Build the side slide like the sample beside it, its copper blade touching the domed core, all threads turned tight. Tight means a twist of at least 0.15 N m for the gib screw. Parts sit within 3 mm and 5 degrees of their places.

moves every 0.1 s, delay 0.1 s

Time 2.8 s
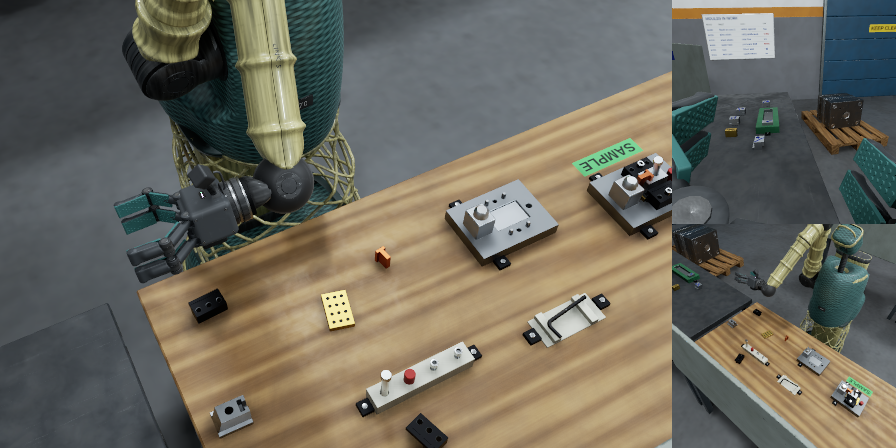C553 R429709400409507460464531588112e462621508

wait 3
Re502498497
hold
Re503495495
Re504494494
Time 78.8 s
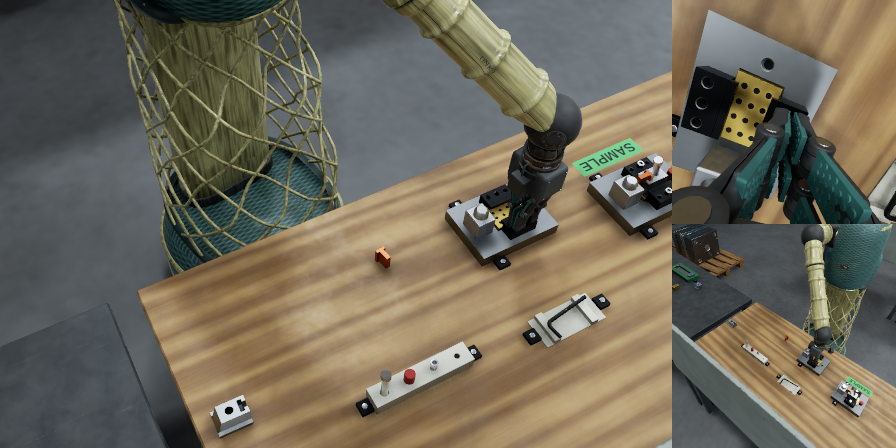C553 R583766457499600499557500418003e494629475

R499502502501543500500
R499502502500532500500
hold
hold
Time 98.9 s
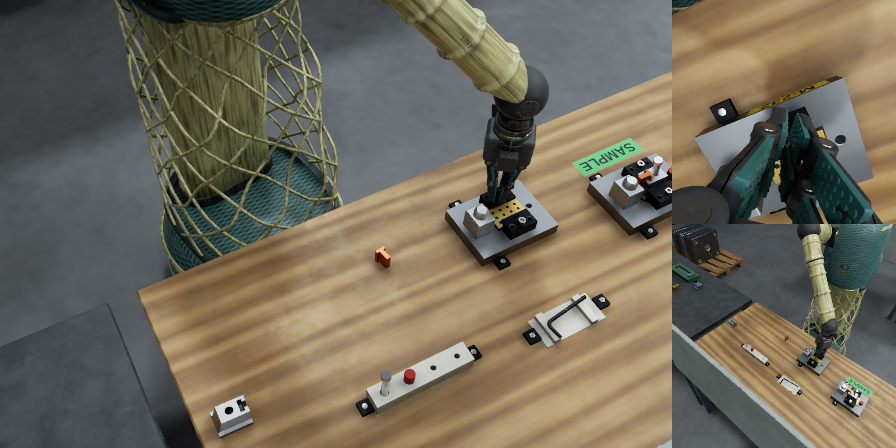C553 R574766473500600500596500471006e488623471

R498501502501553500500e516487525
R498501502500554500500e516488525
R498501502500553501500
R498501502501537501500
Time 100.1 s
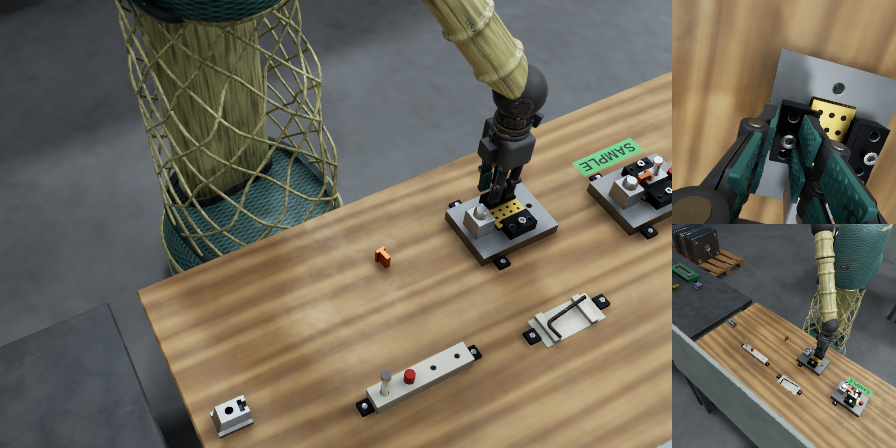C553 R573766474500600499551499414021e496616484

R500499500500447500500e484514473
R500499500500447500500
R500500499500447500500e484517475
R500500500500447500500
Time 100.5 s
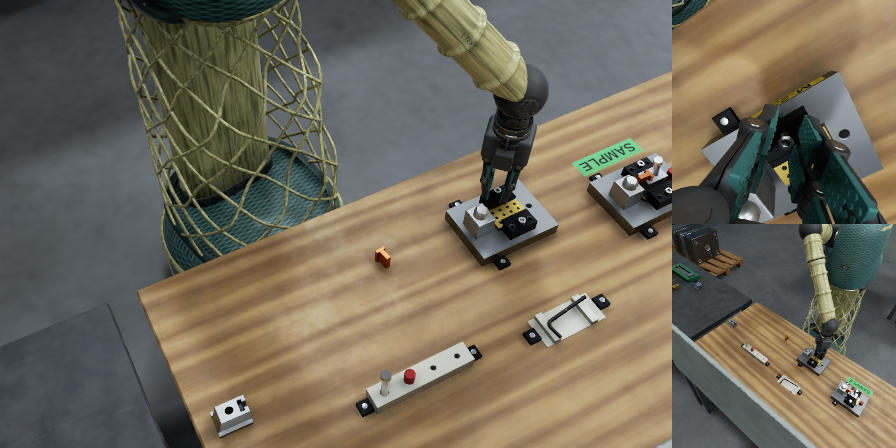C553 R573766474500600500597500477021e489622473

R500500500500447500500e486517479
R501499501499447500500e487518480
R500500500499447500500
R500500500500447500500e489517485
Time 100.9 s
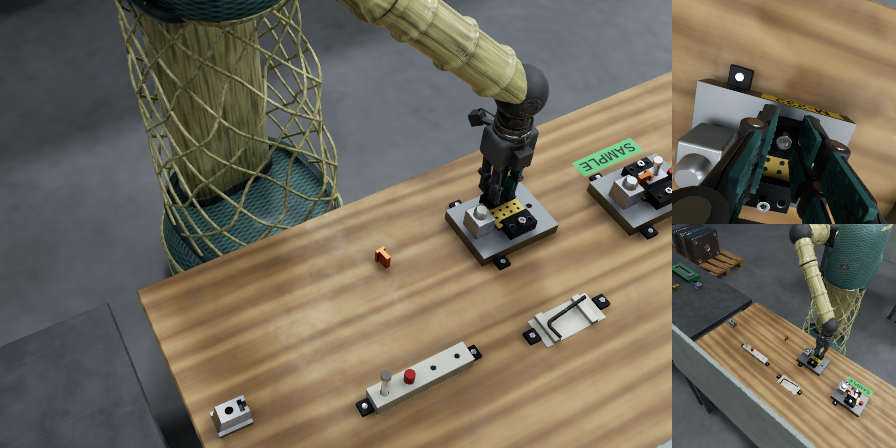C553 R574766474500600500584500554021e483629463

R500500501500447500500e489518485
R500500500499447500500
R500500500499447500500e491514489
R500500500499447500500e491518488
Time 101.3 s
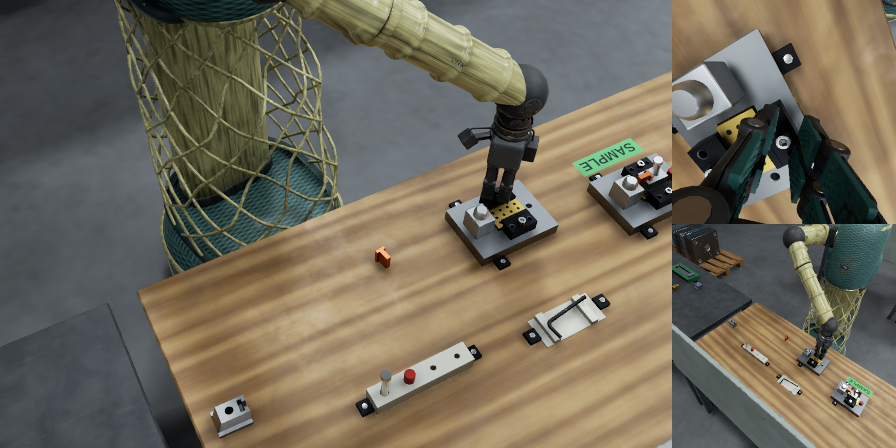C553 R573766474500600500529500596021e478636457

R500500501500447500500
R500500500500447500500e493515491
R500500500499447500500
R500500500499447500500e494513493
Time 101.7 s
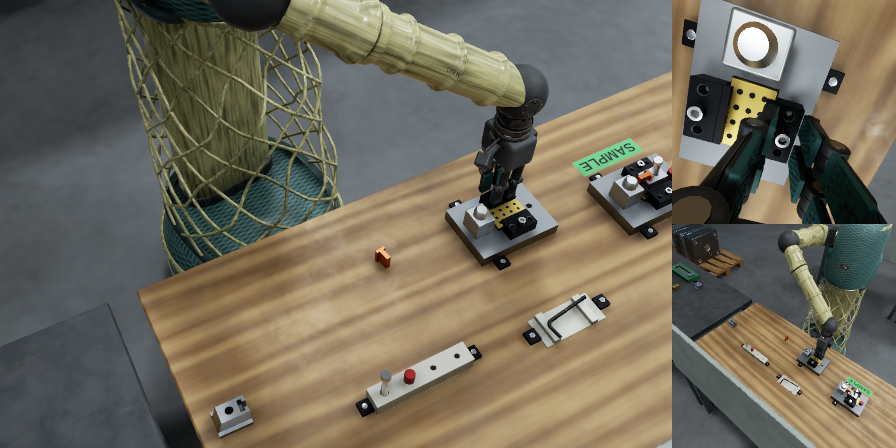C553 R573766474500600500443500582021e474643453

R501499501500447500500
R499500500500448501500e495513494
R500500500499449500500
R500500500499449500500e495511495
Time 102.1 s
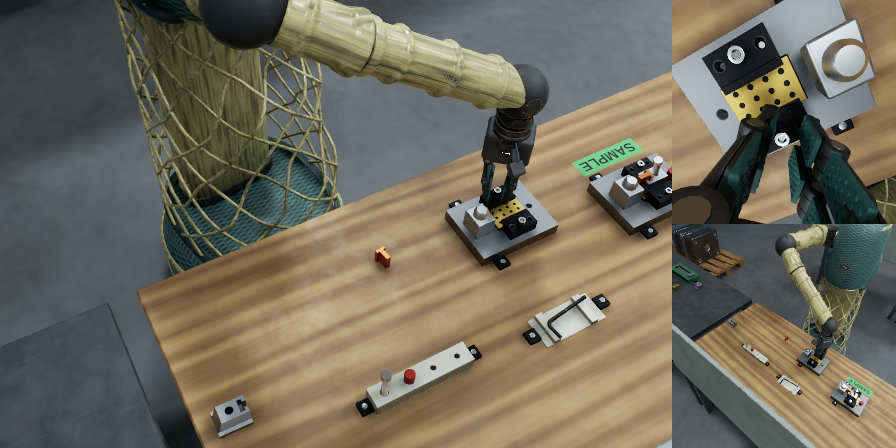C553 R573766474500600500402500517021e472648450

R500500501500449500500
R500501500500449500500e496510496
R500499500499450500500e496510496
R500500501499450500500
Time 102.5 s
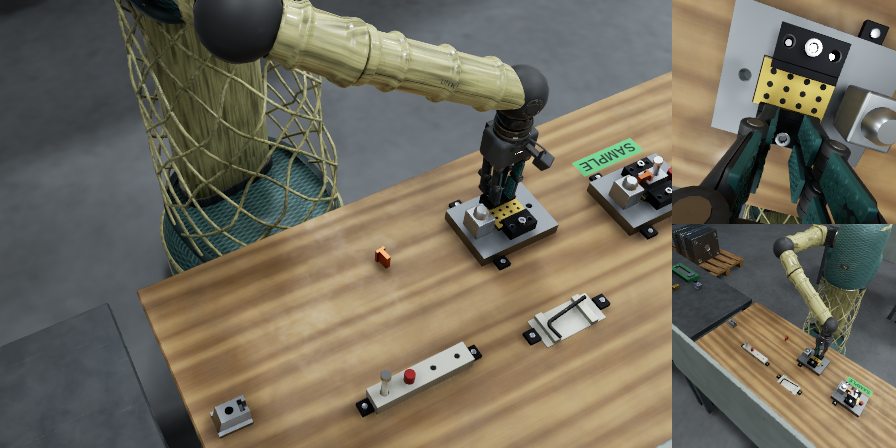C553 R574766474500600500417500444021e470652448

R500500501500449500500e497508497
R500500500500449500500
R500500499499450500500e496507497
R500500500499461500500
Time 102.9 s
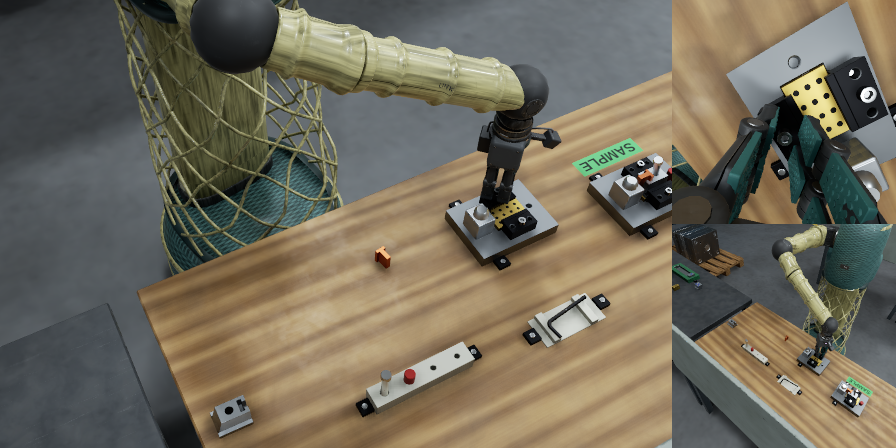C553 R573766474500600500479500402021e468655447

R500500501500481500500
hold
hold
R500500500500505500478
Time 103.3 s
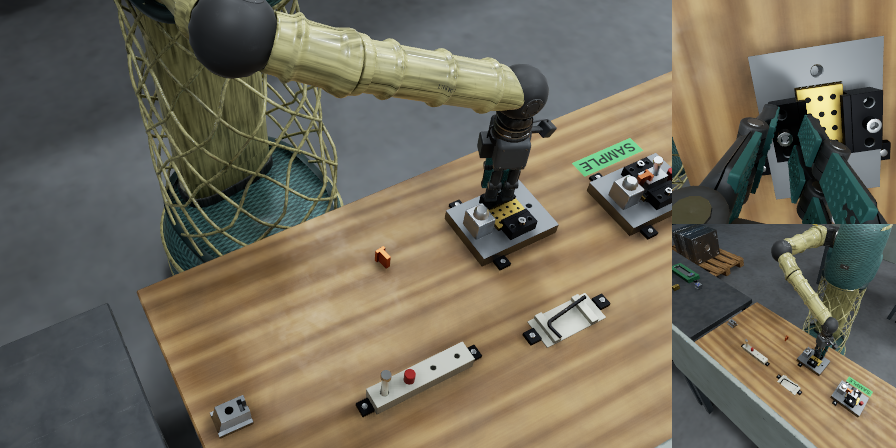C553 R574766474500600500505500400021e468657446

R500500500500512500500
R500500500500527500500e502499501
R499500500500542500500
R499500501501549500500e502494502
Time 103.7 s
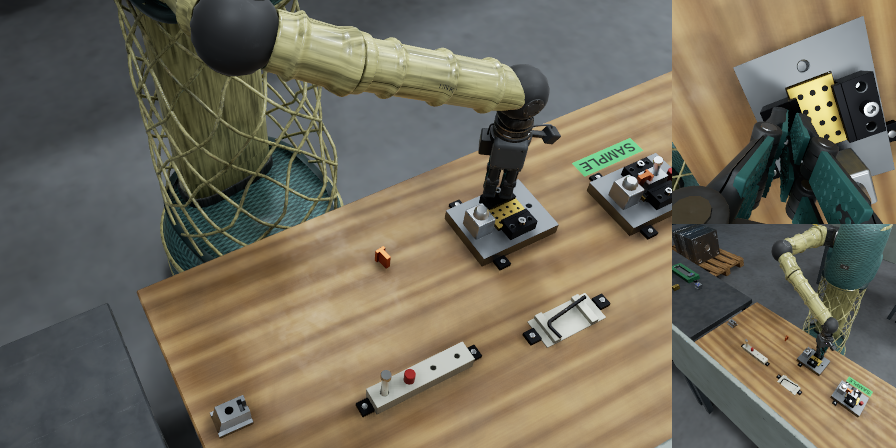C553 R574766474501600500476500403006e468656447

R499500501501551500500e502495502
R499501501500552500500
R499501501500551500500e503492503
R499501501501551500500
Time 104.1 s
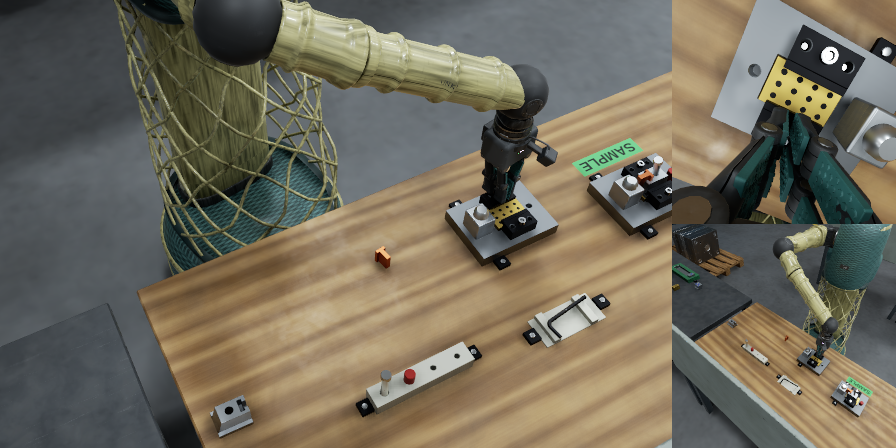C553 R574766474501600500415501447005e470653448

R499501501501551500500e504491504
R499501501501551500500
R499501501501551501500e505491505
R499501501501552501500e504493504
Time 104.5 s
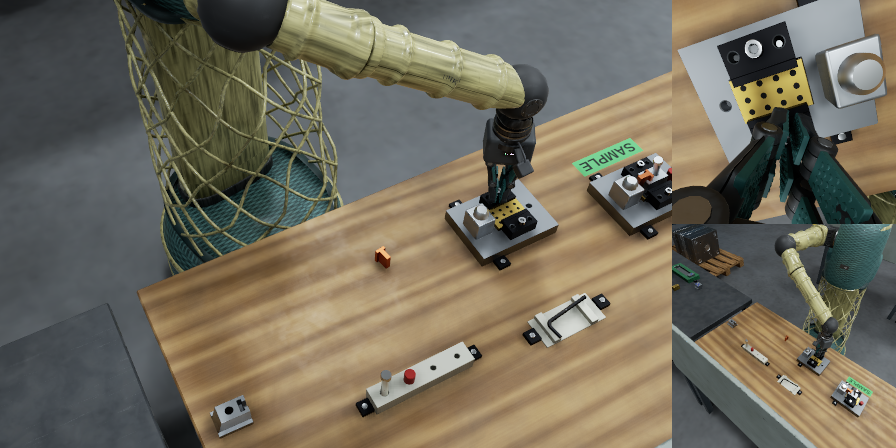C553 R574766474501600500402501520005e471649450

R499501501501553500500
R499501501501553500500e505488506
R499501501501553500500e505489506
R499501501501553500500e506488507
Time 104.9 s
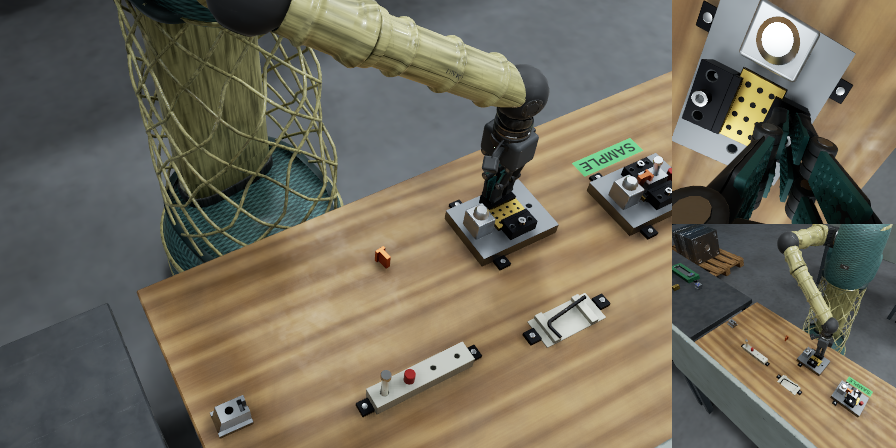C553 R574766473501600500445501584005e474644452

R499501501501554500500e507488508
R499501501501554500500
R499501501501553500500e509487510
R499501501500553500500
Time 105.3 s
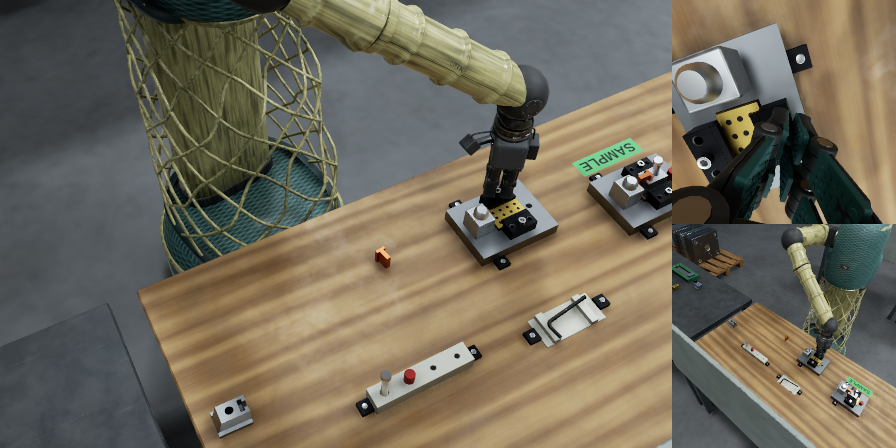C553 R574766473501600500512500599005e477638456

R499501501500554500500e509485512
R499501501501554500500
R498501501501553500500
R498501501501553500500e513484517
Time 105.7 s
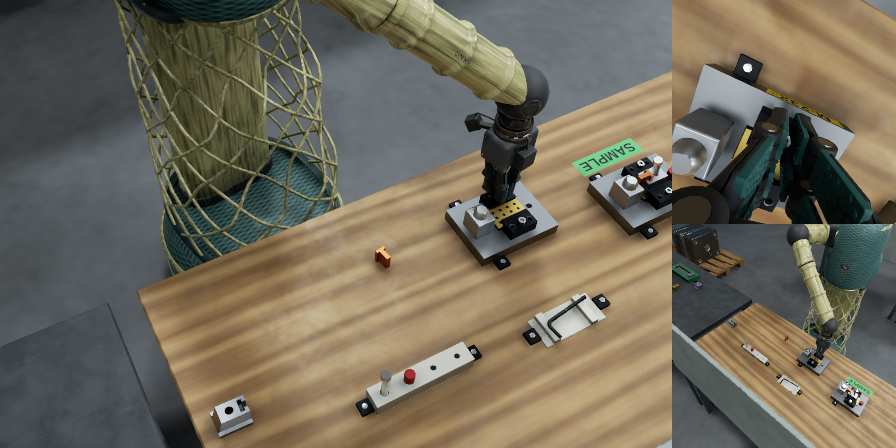C553 R574766473501600500586500552005e481632461

R499501502501553501500
R498501502501553501500e514486519
R498501502501554501500
R498501502501554500500e515485522
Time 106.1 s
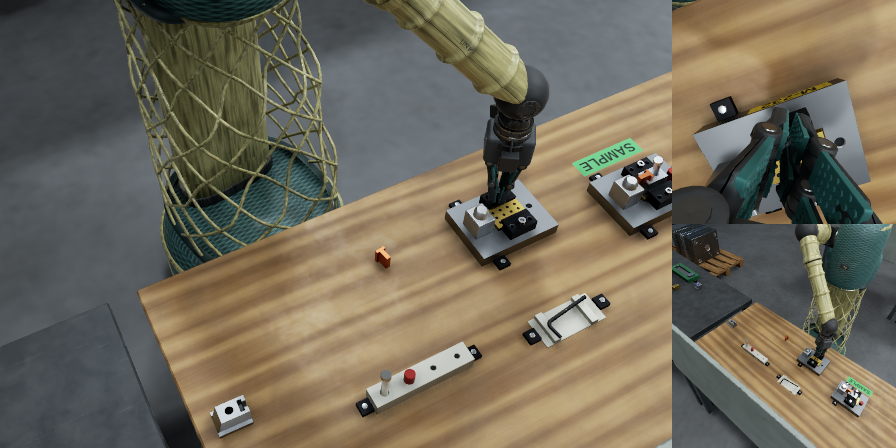C553 R574766473501600500597500475005e487625469

R498501502500553500500
R498501502500553501500e516488525
R498501502501554501500
R498501502501541501500
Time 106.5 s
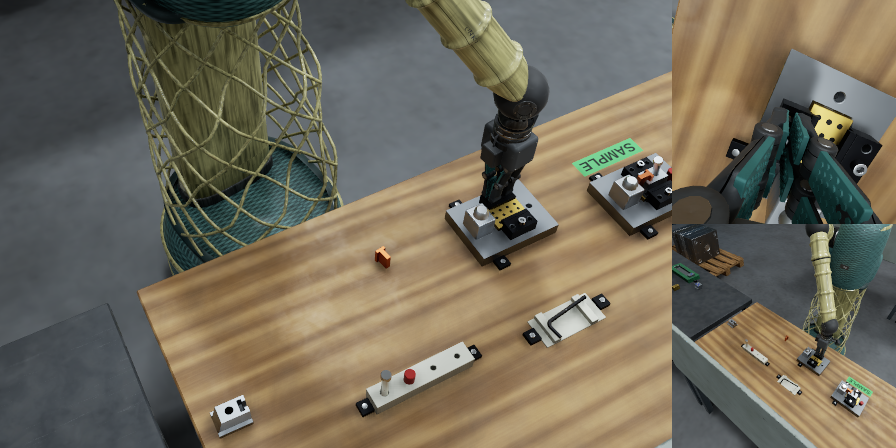C553 R574766473501600500549499413005e493618479

R498501502500520501500
hold
hold
R498501502500495500516
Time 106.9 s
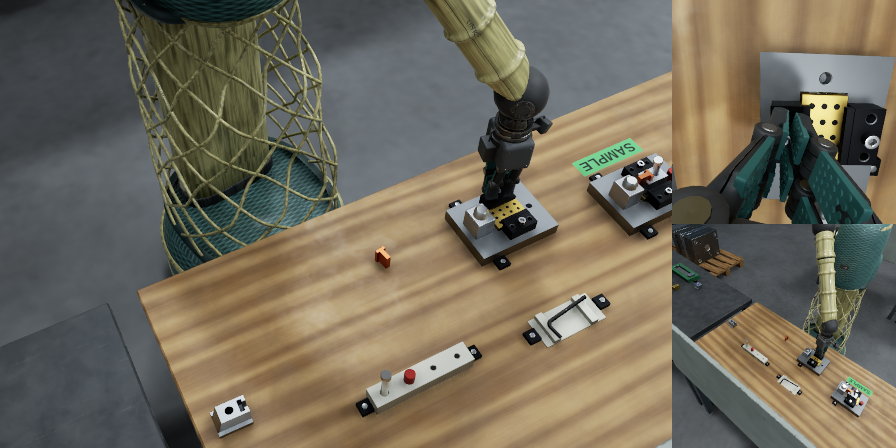C553 R574766473501600500523500403005e497616485

R498501502500488500500e495503491
R498500502500471501500
R500500499500455501500e486512476
R501501499500448501500
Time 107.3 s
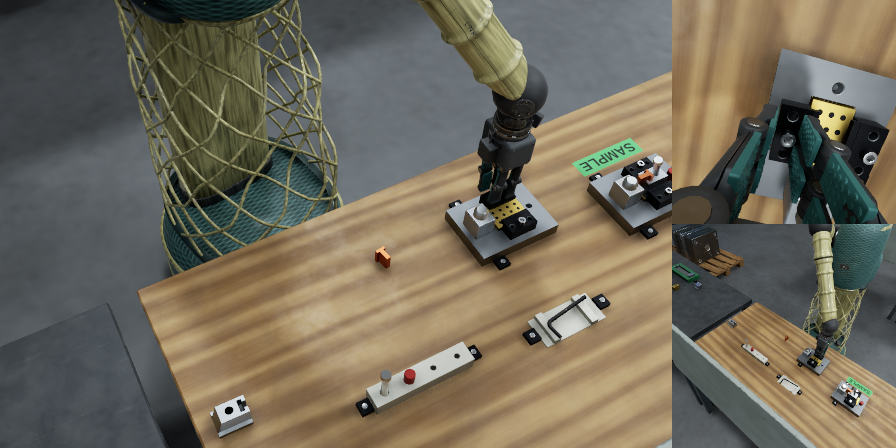C553 R573766474500600500551500414022e495617482

R500500499500447500500e484515474
R500500500500447500500
R500500501500447500500e484517476
R500499501500447500500
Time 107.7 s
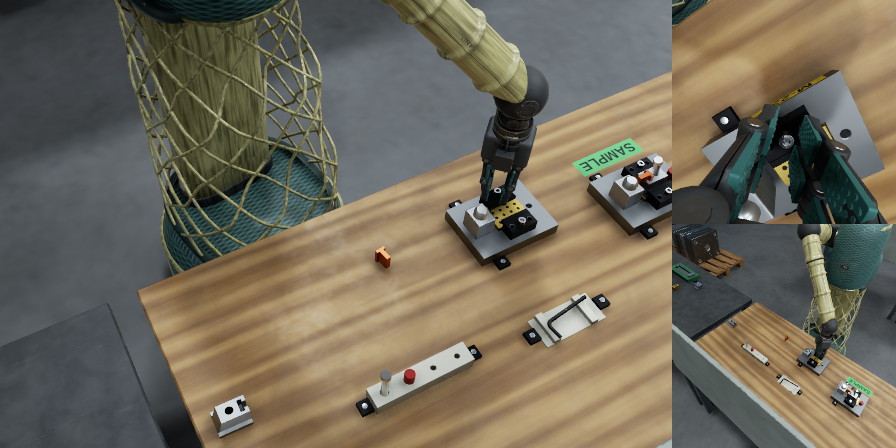C553 R573766474500600500597500477022e488623471

R500500500500447500500e485517480
R500500500500447500500
R500500500499447500500e488518483
R501499500499447500500
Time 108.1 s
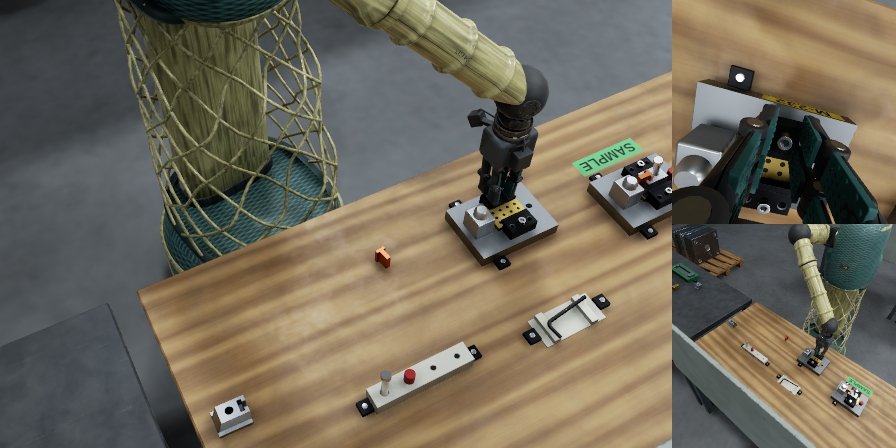C553 R573766473500600500584500554022e482630463

R500500500500447500500e490517486
R500500500500447500500e490517487
R500500500500447500500
R500500501499447500500e492515490
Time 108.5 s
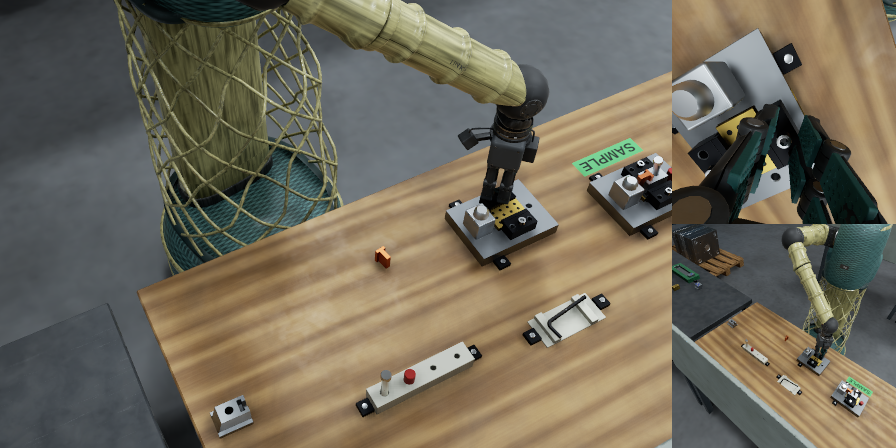C553 R573766473500600500529500596022e477637456

R500500501499447500500
R500500500499447500500e492514491
R500500500500447500500
R500500500500448500500e494513493
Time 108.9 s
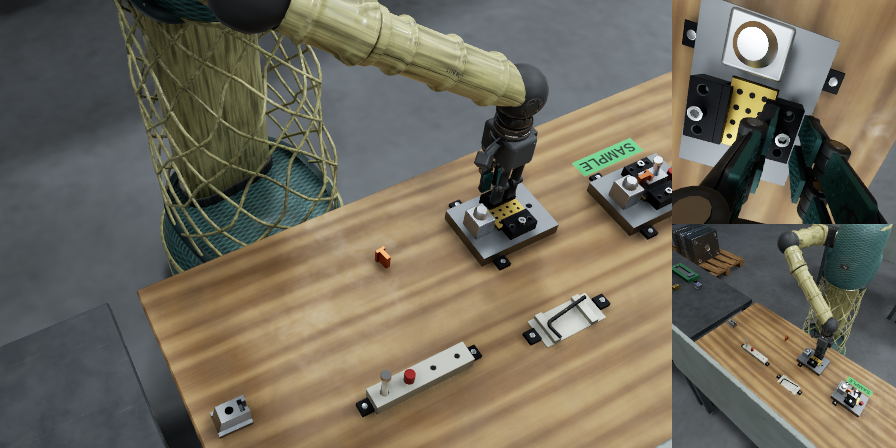C553 R573766474500600500443501582022e474644452

R500500500499449500500
R500500501499449500500e495510495
R500500500499449500500e496512495
R500500500500450501500
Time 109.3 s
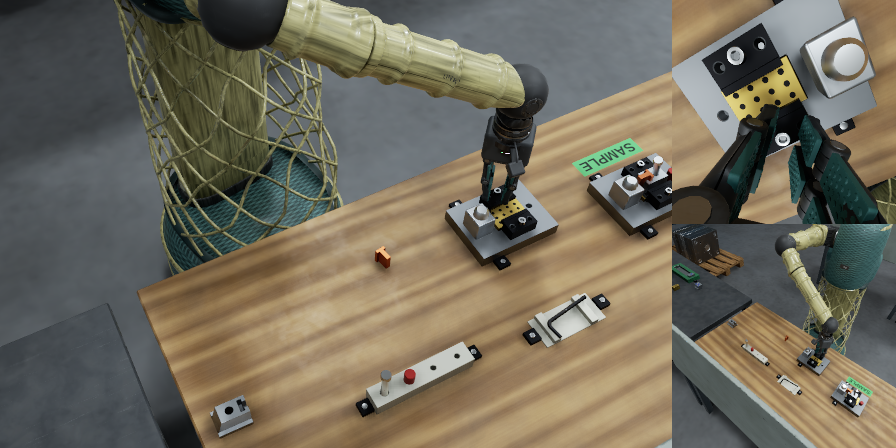C553 R574766474501600500402501519022e471648450

R500500500500450500500e496509496
R500500501499449500500e495512495
R500500501499449500500
R500500500500449500500e497508497
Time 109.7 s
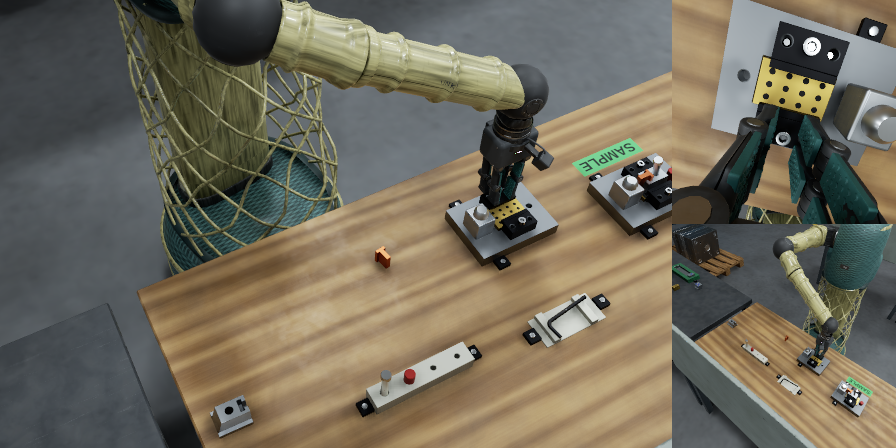C553 R573766474500600500416500446022e469653448

R500499500500449500500e497508497
R500500500499450500500e496508497
R500500500499450500500
R500500500500459500500e498506498
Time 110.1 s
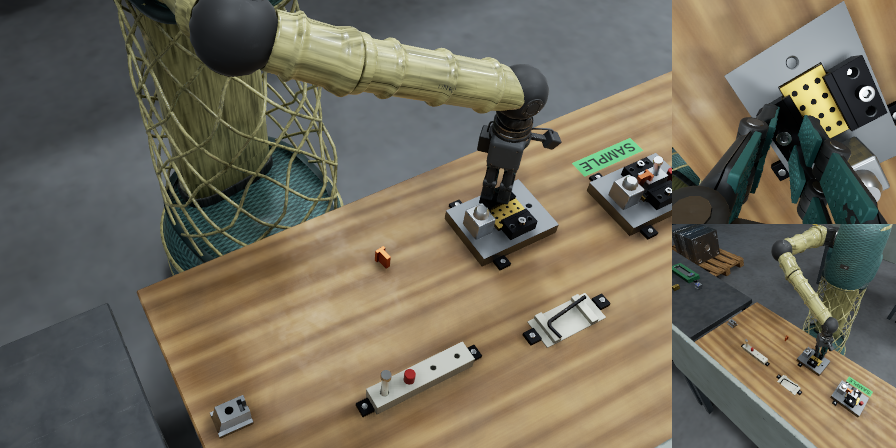C553 R574766474501600500477500403022e468656447

R500500501500479500500
hold
hold
R500499500
R500499500500502500478
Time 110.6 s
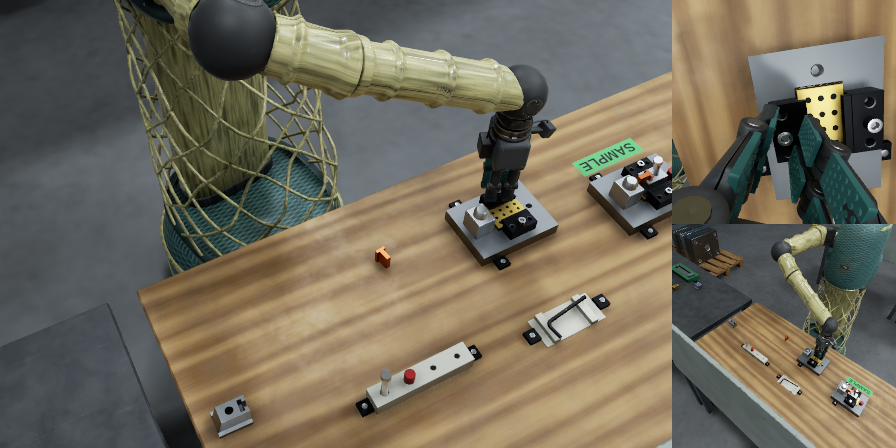C553 R573766474501600500505500400022e468657446

R500500500500506500500
R500500500500517500500
R499500501500534501500e503497502
R499501501501546500500
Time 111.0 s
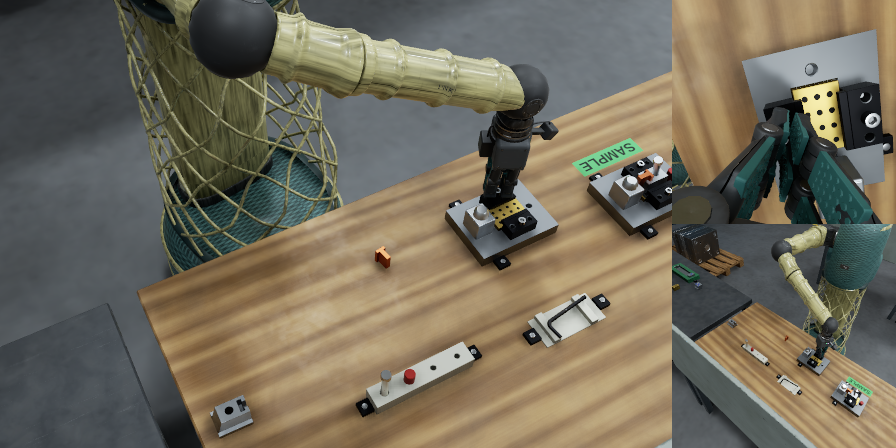C553 R574766474501600500497500400005e468656447

R499501501501550500500e502494502
R499501500501551500500e502494502
R499501500500552500500e502495502
R499501500500552500500
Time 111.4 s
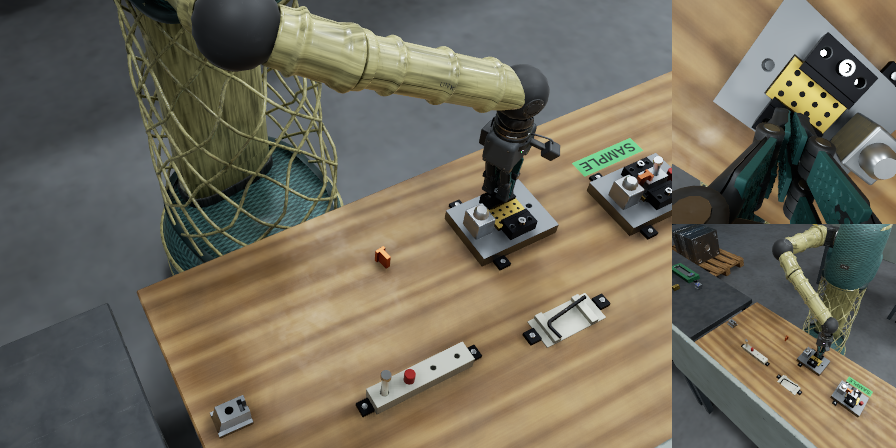C553 R574766474501600500429501430003e469654447

R499501501501551500500e504490504
R499501501501551500500e505492504
R499501501501551500500
R499501501501551500500e504491504
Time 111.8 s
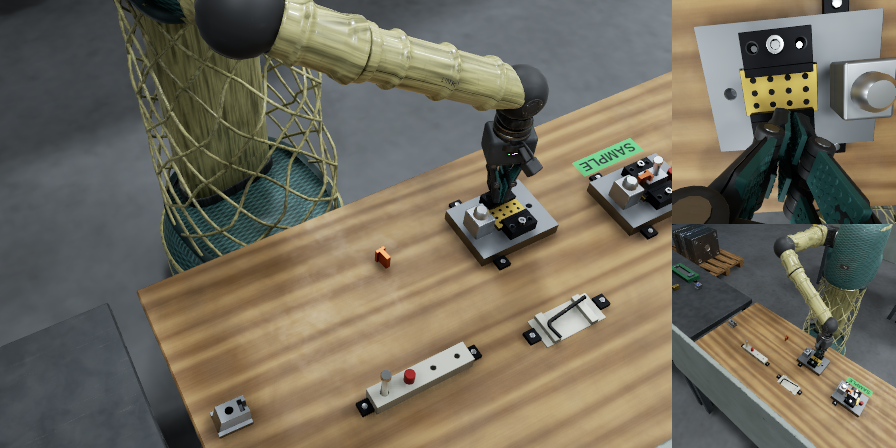C553 R574766474501600500400501499003e471650449

R499501501501552501500
R499501501501552501500e505492505
R499501501501552500500
R499501501501553500500e506490506
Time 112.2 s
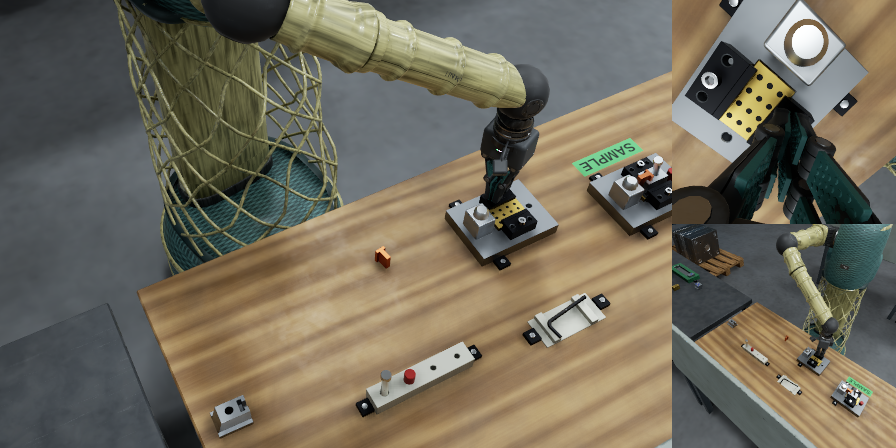C553 R574766473500600500421500561003e473646451

R499501501500553500500
R499501501500553500500e507487508
R499501501501553500500
R498501501501554500500e508488509
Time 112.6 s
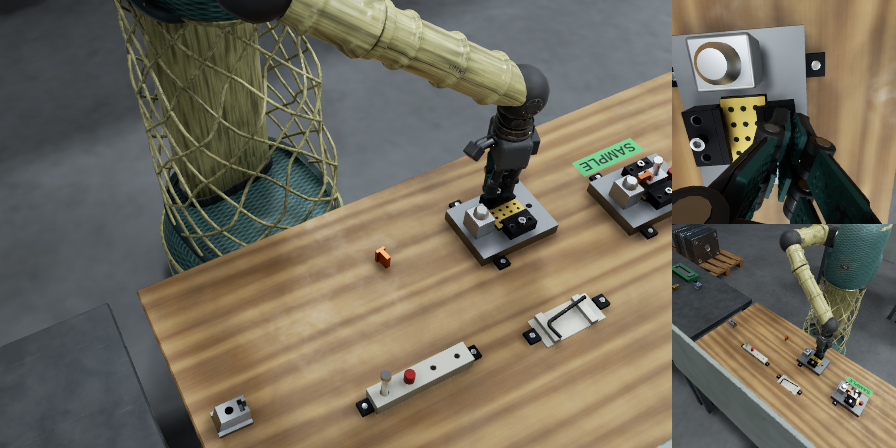C553 R574766473500600499498501600003e476640454

R498501501501554500500
R498501501501553500500e510485512
R499501501500553500500e511485514
R499501501500554500500
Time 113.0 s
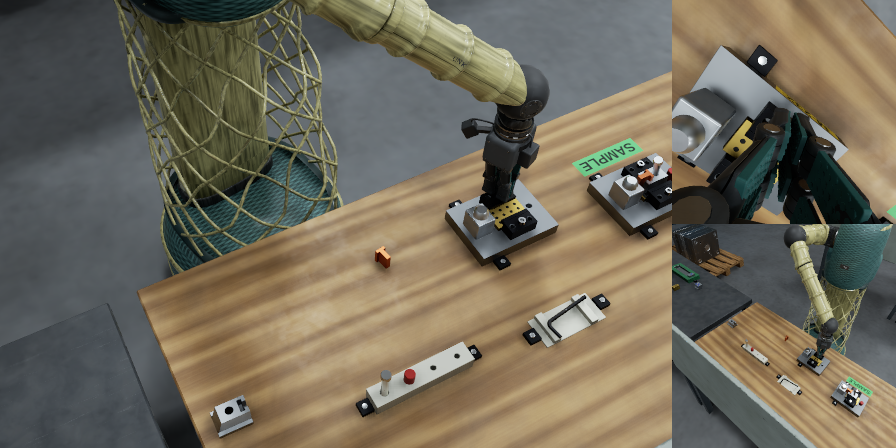C553 R574766473501600500571500571003e479634459

R499501501501554500500e512484516
R498501501501553501500
R498501501501553501500e514485519
R498502502500554501500e514486520
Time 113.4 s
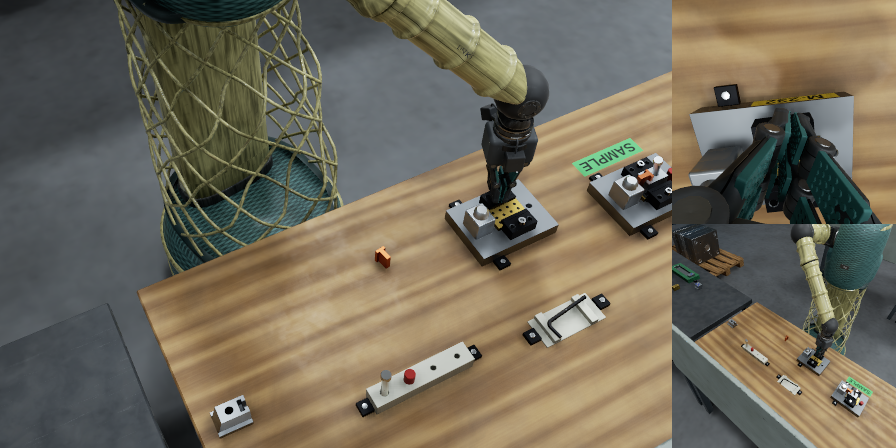C553 R574766473501600500600499499003e485627466

R498502502500554500500
R498502502501553500500
R498502502501553501500e516487524
R498502502501552501500
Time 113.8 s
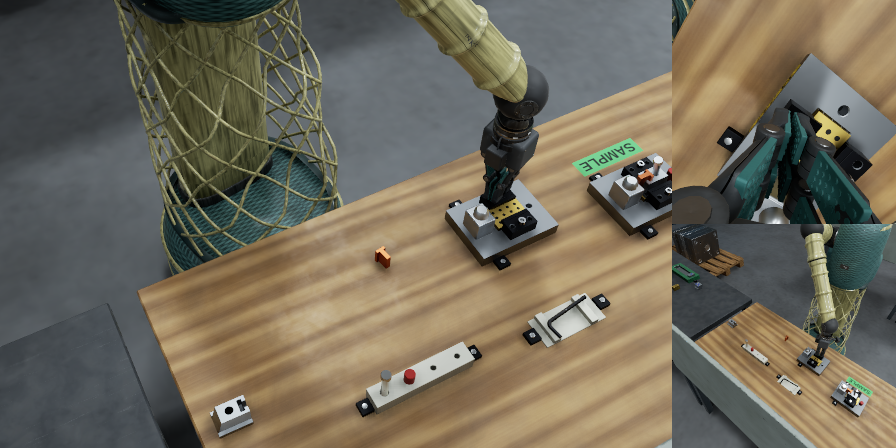C553 R574766473501600500575499434003e491620476

R498502501500536501500
R498502502500515501500
hold
hold
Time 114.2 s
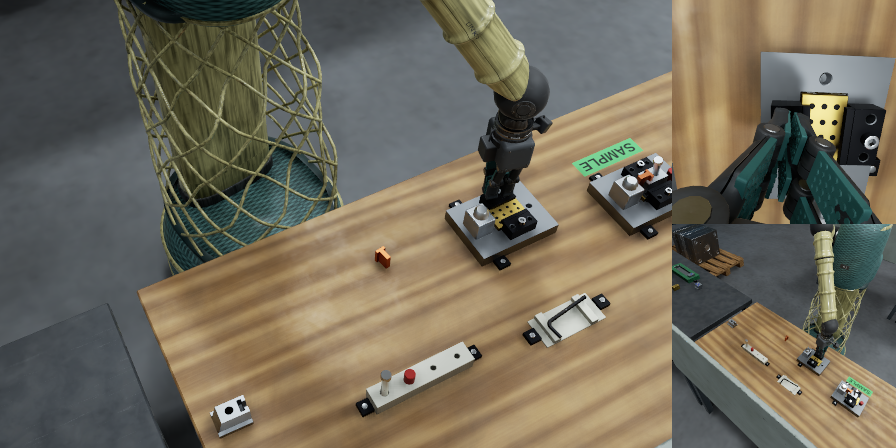C553 R574766473501600500523500403003e495616483

R498502501500495500516e497504494
R498501502500488501500
R498502501500471501500
R501501500500455500500e487513477
